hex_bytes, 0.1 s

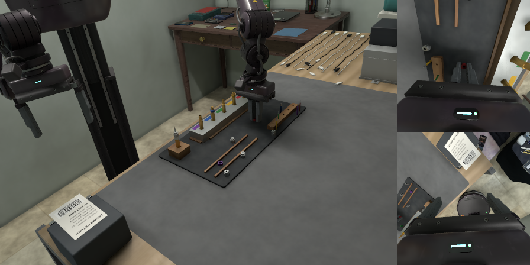R -348 319 593, 12 99 -13, -98 10 -15, 110. L 115 515 858, -1 100 -2, -75 0 66, 12. Base. Camera 539, -7 54 84, 99 13 0

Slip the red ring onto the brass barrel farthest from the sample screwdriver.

8008008008008008000007C58477777F88C6801FFF800800800
